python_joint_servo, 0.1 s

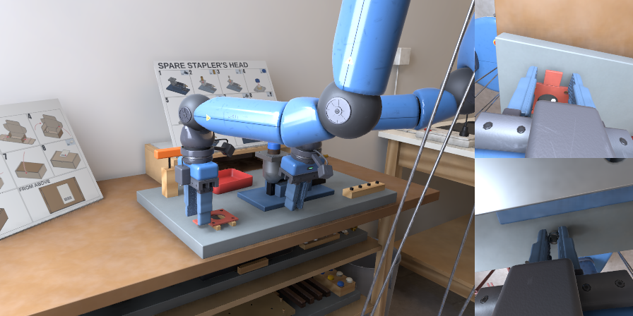R joints -51 7 78 -9 -79 54, 372 92 51, 20 -1 -98, -3 -100 0, 15. L joints 19 1 88 0 -89 70, 418 332 60, 0 -1 -100, 100 -2 0, 45. Torso joints 845. Base. Camera -310 746 419, 79 -56 -27, -57 -82 2
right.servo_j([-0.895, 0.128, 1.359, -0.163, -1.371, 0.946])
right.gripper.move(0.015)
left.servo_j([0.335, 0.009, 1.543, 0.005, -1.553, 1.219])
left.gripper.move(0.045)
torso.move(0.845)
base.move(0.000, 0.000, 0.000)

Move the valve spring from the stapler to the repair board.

right.servo_j([-0.895, 0.127, 1.345, -0.164, -1.351, 0.944])
right.gripper.move(0.032)
